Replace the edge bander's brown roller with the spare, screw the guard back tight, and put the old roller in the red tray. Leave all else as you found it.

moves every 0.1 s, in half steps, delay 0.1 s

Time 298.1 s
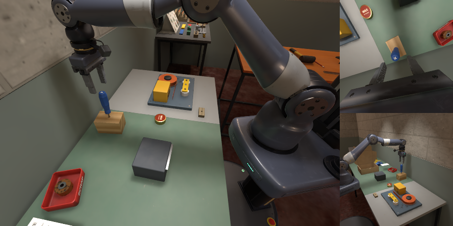C543 R436579368500600500480500402060e518508351

R508558503
R504564502498500501489
R502570499500500500500
R502568499
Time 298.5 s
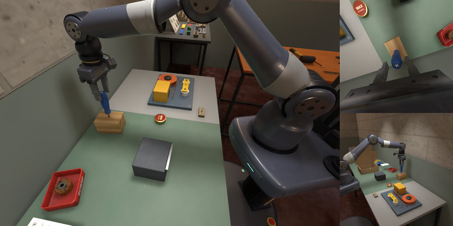C543 R437591369498600498479498402044e517509352

R502544499
R503520500
hold
hold
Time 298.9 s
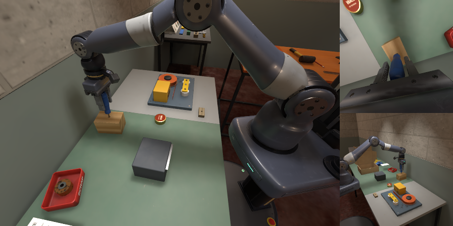C543 R437601368498600498479498402044e515513353

R500498500500500500460
R500498500500500500460
R503498500500500500460
R503498500500500500465
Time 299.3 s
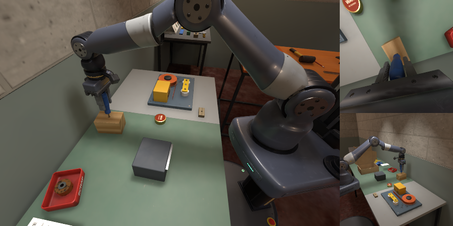C543 R437601369498600498479498402035e515513353

hold
hold
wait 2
R503474500
R503446500
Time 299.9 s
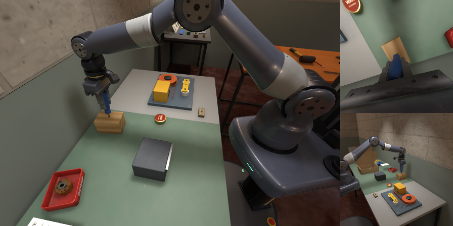C543 R437601368498600498479498402027e515513353

R504410502
R509390508500496500500
R534398526500480500500
R562424550500462500500
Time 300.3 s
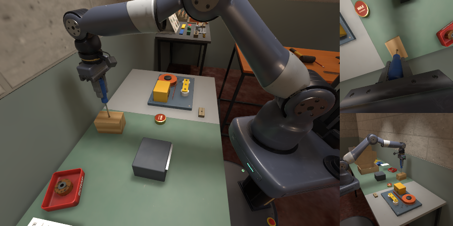C543 R438581370498600499483498402027e522504353

R583452568500452500500
R592472576500450500500
R596486581500444500500
R596490581502434499500
